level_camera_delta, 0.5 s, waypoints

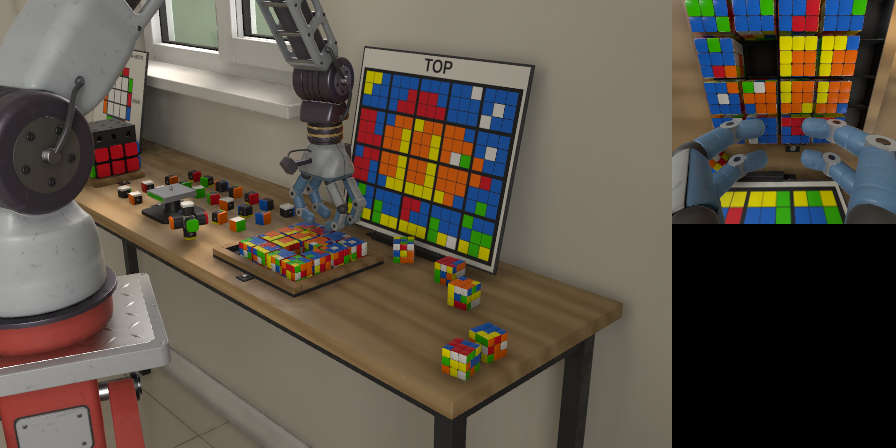R -24 452 1238, 0 100 1, -67 0 74, 35, tips 18 -25 130, 18 25 130, -18 25 130, -18 -25 130. Base. Camera 1286, -1 34 94, 100 2 0

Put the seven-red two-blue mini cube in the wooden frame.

R668497390499493500500t500500500i500500500m500500500r500500500
